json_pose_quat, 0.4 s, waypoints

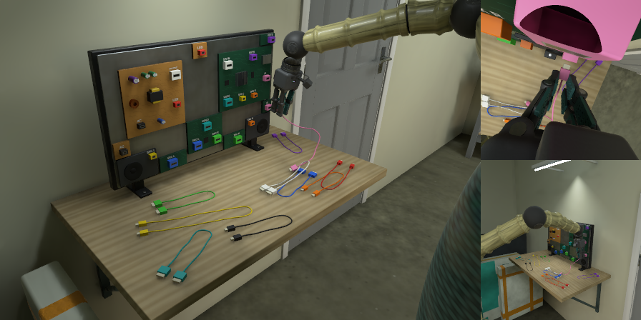R 929 -288 165, 23 2 -97, 11 -99 0, 16. Camera 14 575 589, 71 -54 -45, -60 -80 1
{"arm": {"position": [0.929, -0.288, 0.165], "rotation": [0.005, -0.992, -0.053, -0.117], "gripper": 0.016}}

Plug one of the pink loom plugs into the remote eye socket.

{"arm": {"position": [0.929, -0.289, 0.165], "rotation": [0.006, -0.992, -0.053, -0.118], "gripper": 0.000}}
